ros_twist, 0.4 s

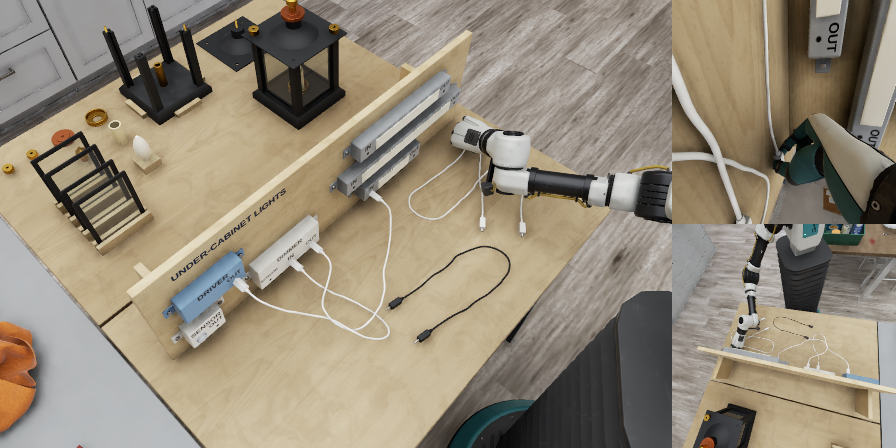R 393 -656 13, -14 -71 -69, 98 -19 0, 1, tips 15 35 124, 16 57 125, 7 44 64, -10 41 57, -21 40 52. Base. Camera 496 376 1058, 13 -55 -82, -97 -23 0

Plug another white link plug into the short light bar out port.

twist: {linear: {x: 0.005, y: 0.037, z: 0.074}, angular: {x: 0.07, y: 0.10, z: 0.08}}
gripper: {position: 0.000}
thumb: {thumb_x: -0.004, thumb_y: -0.014, thumb_z: 0.007}
index: {index_x: -0.005, index_y: 0.015, index_z: 0.010}
middle: {middle_x: 0.000, middle_y: 0.000, middle_z: 0.000}
ring: {ring_x: -0.002, ring_y: 0.002, ring_z: -0.001}
little: {little_x: -0.001, little_y: 0.002, little_z: -0.002}
cmd_vel: {linear: {x: 0.000, y: 0.000}, angular: {z: 0.000}}
